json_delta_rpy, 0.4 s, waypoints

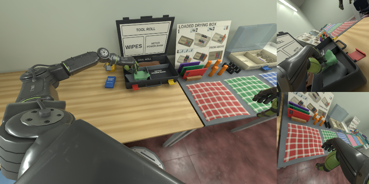R 484 -301 161, 3 0 -100, 100 -1 3, 60, tips 15 9 124, 21 85 125, 4 84 125, -13 85 122, -28 86 109. L 529 292 68, 25 -35 -90, -54 72 -43, 0, tips 13 -38 124, 22 -50 126, 4 -51 125, -13 -47 122, -28 -49 109. Base. Head 28 52. Camera 88 36 505, 54 29 -79, 47 -88 0

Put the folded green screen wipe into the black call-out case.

{"right": {"position": {"x": -0.1, "y": 0.0, "z": 0.0}, "thumb": {"thumb_x": 0.1, "thumb_y": -0.2, "thumb_z": 0.0}, "index": {"index_x": 0.0, "index_y": 0.2, "index_z": 0.0}, "middle": {"middle_x": 0.0, "middle_y": 0.2, "middle_z": 0.0}, "ring": {"ring_x": 0.0, "ring_y": 0.2, "ring_z": 0.0}, "little": {"little_x": 0.2, "little_y": -0.7, "little_z": 0.0}}, "left": {"position": {"x": -3.6, "y": 2.5, "z": -1.6}, "rotation": {"roll": 1.8, "pitch": 1.1, "yaw": 0.0}, "thumb": {"thumb_x": 7.4, "thumb_y": -40.0, "thumb_z": -23.1}, "index": {"index_x": -4.2, "index_y": 24.7, "index_z": -13.0}, "middle": {"middle_x": 1.2, "middle_y": 11.9, "middle_z": -6.3}, "ring": {"ring_x": 0.0, "ring_y": 0.1, "ring_z": 0.0}, "little": {"little_x": 0.1, "little_y": 0.0, "little_z": 0.0}}, "base": {"forward": 0.1, "left": 0.1, "turn_left": 0.0}}
